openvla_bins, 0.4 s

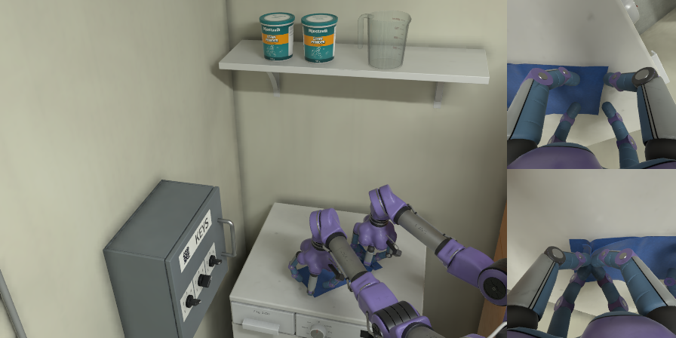R 384 296 1797, -3 75 67, -95 -24 22, 4, tips 0 -14 174, 11 0 173, 0 10 173, -9 -2 172. L 193 362 1741, -6 75 66, -26 62 -74, 64, tips 0 41 179, 40 0 178, 0 -43 179, -42 0 179. Camera 2087, -6 -86 -51

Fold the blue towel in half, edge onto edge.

128 128 128 128 128 128 0 128 128 128 128 128 128 128 128 128 128 128 128 131 128 127 128 128 128 69 128 124 127 124 128 127 128 132 128 132 128 127
